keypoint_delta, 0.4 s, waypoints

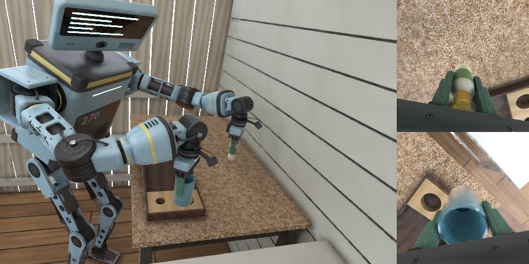R 19 511 662, -1 100 -1, -35 -1 -94, 63. L 224 525 977, 1 100 0, -35 0 -94, 32. Base. Camera 699, 5 43 90, 99 -13 0

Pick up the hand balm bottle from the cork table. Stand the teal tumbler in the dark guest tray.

R523547604497500490504500509 L500500500503499507497499492 B500500500
